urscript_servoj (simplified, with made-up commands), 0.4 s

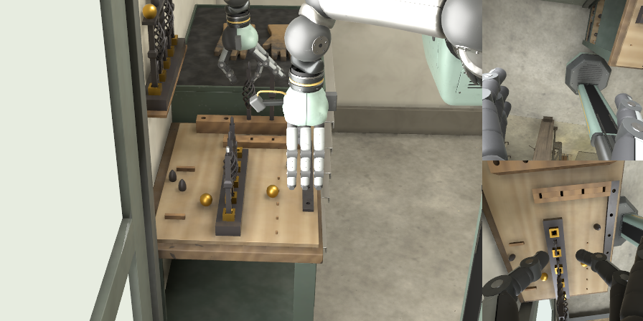R joints 113 45 -128 96 -69 17 -40, 536 -318 1115, -7 2 -100, -100 4 7, 32, tips 0 -26 145, 23 95 135, 0 24 146, -23 103 129. L joints 154 58 -142 127 -78 27 -123, 408 338 1268, 0 0 -100, 0 -100 0, 126, tips 0 76 145, 23 -74 147, 0 -74 147, -23 -74 147. Torso joints 923. Base. Camera 479 1578 2025, 3 -85 -52, -100 -3 -1
right: servoj([1.9673, 0.7826, -2.2305, 1.6671, -1.2061, 0.3003, -0.6936])
right: rq_move(190)
right: set_thumb([0.000, -0.026, 0.145])
right: set_index([0.023, 0.095, 0.135])
right: set_middle([0.000, 0.024, 0.146])
right: set_ring([-0.023, 0.103, 0.129])
left: servoj([2.6949, 1.0079, -2.4787, 2.2153, -1.3590, 0.4795, -2.1408])
left: rq_move(0)
left: set_thumb([0.000, 0.076, 0.145])
left: set_index([0.023, -0.074, 0.147])
left: set_middle([0.000, -0.074, 0.147])
left: set_ring([-0.023, -0.074, 0.147])
set_torso([0.923])
set_base([0.000, 0.000, 0.0000])

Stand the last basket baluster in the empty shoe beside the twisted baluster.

right: servoj([2.0182, 0.9377, -2.3065, 1.5934, -1.2404, 0.2956, -0.9393])
right: set_index([0.023, 0.100, 0.131])
right: set_ring([-0.023, 0.102, 0.129])
left: servoj([2.6962, 1.0060, -2.4777, 2.2141, -1.3604, 0.4820, -2.1412])
set_torso([0.922])
set_base([0.000, 0.000, -0.0003])
